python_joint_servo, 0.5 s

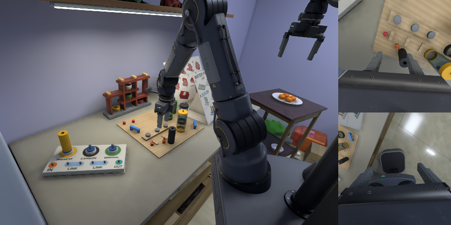R joints -40 26 -10 62 -13 103 29, 441 -64 486, 0 0 -100, 0 -100 0, 110. L joints 26 17 -18 114 -19 36 42, 319 456 141, 1 3 -100, 94 -34 0, 59. Torso joints 573. Base. Camera -374 374 603, 86 7 -50, 13 -99 8
right.servo_j([-0.703, 0.457, -0.169, 1.082, -0.230, 1.789, 0.514])
right.gripper.move(0.110)
left.servo_j([0.446, 0.301, -0.306, 1.984, -0.323, 0.623, 0.739])
left.gripper.move(0.059)
torso.move(0.573)
base.move(0.000, 0.000, 0.000)

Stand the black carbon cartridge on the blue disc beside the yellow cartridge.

right.servo_j([-0.703, 0.456, -0.169, 1.083, -0.229, 1.789, 0.515])
left.servo_j([0.342, 0.360, -0.290, 2.017, -0.333, 0.599, 0.873])
